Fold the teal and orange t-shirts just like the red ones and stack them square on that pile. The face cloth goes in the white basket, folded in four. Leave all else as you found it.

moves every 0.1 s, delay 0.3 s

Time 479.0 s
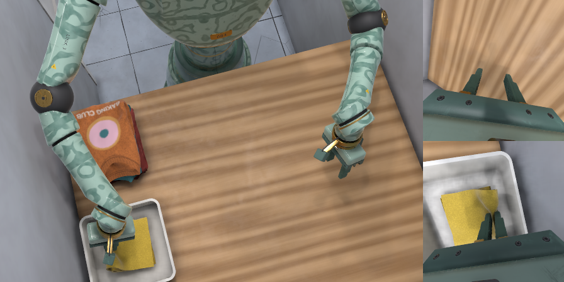C576 R434815256479591465406471480009e414740337 L584798306504594465459533585049e601764393

R493507499498500502500
R497503499
hold
hold
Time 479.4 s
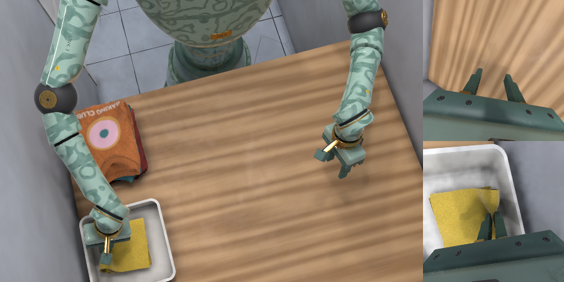C576 R429820256476589463408467481008e415743337 L584798306504594465459533585049e601764393

R505500501501500498500
R510500502502500496500
R513500503503499495500
R513501503503499495500
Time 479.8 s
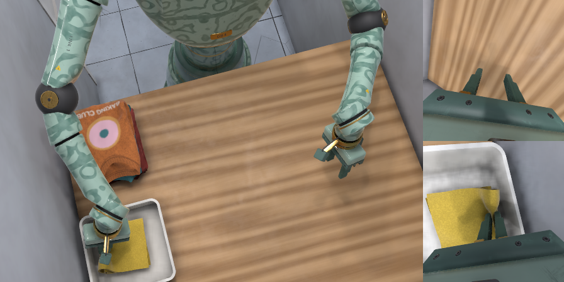C576 R429821255475589462408466481008e416743337 L584798306504594465459533585049e601764393

R512500503503499494500
R512500504503499494500
R513500504503499494500
R513500503503500494500
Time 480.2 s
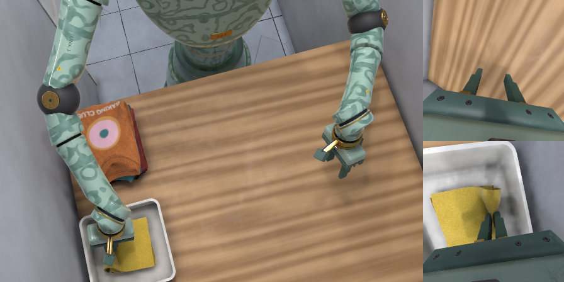C576 R434821256482592465406474479008e416743337 L584798306504594465459533585049e601764393

R508500502
hold
hold
hold
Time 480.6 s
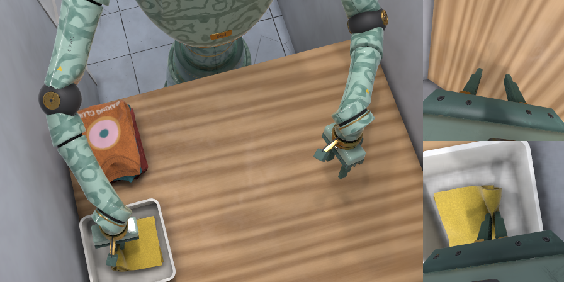C576 R439821257489594469404482478008e417743337 L584798306504594465459533585049e601764393

R500499500
R501496500501499499500
R501493501
R502488501501500499500e495492498
R503485501502500498500
R505483501
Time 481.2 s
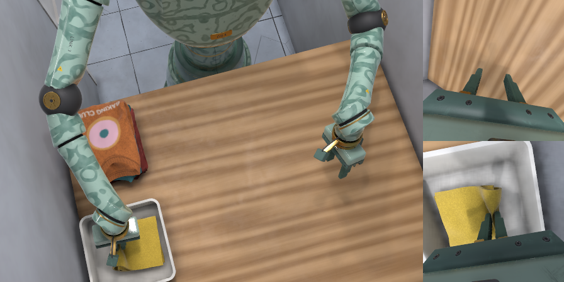C576 R439821257490595469404483477008e417743337 L584798306504594465459533585049e601764393

R505484502502499498500
R506483502502499498500
R505483502502500498500
R505483502502500498500
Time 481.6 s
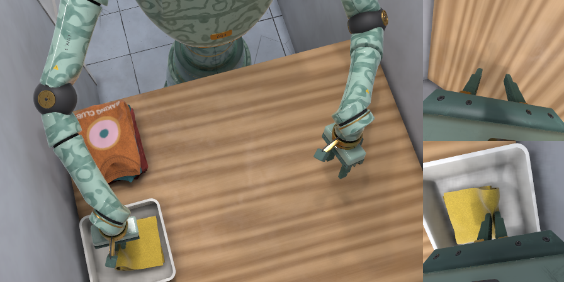C576 R440816258492595471404485477008e415740336 L584798306504594465459533585049e601764393

R504484501501500498500
R503487501501500498500
R501490501
R501494501
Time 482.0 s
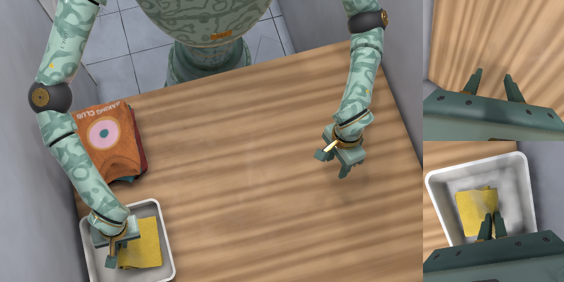C576 R442810258494596473404487476008e414737336 L584798306504594465459533585049e601764393

R500497501500500499500
hold
R500500500
hold
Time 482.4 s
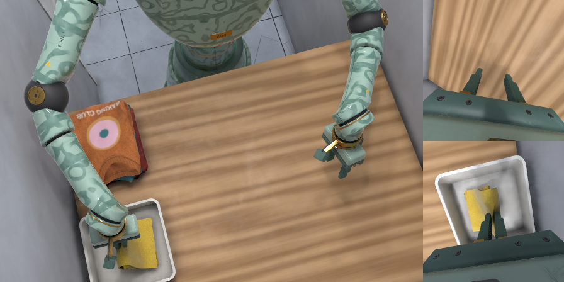C576 R443805258496597474404490476008e412736335 L584798306504594465459533585049e601764393

hold
hold
hold
R497502500499500501500
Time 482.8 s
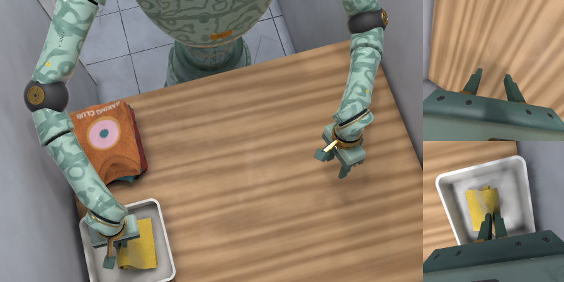C576 R444805258497597474403490476008e412736335 L584798306504594465459533585049e601764393

R495505499
R492509499499500502500
R490511498498500503500
R488513498497500504500
R488514498497501504500
